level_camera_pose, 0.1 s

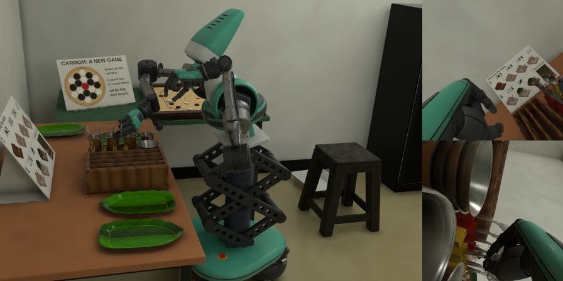R -354 691 1799, -84 46 -27, 25 -9 -96, 0, tips 15 37 125, 16 56 126, 6 44 68, -10 41 60, -22 40 55. L -122 466 1623, -48 88 -4, 87 48 9, 8, tips 15 -30 125, 15 -63 126, 7 -44 74, -10 -40 66, -21 -39 59. Base. Camera 816, 2 36 93, 100 -4 0
R412673700416546473525491404000t500500500i500500500m500500500r500500500l500500500 L469616656452588496587548509008t500500500i500500500m500500500r500500500l500500500 B500500500

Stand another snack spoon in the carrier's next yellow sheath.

R410673699416546473525491404000t500505499i501494498m500500501 L469616656453588496587548509009i500499500
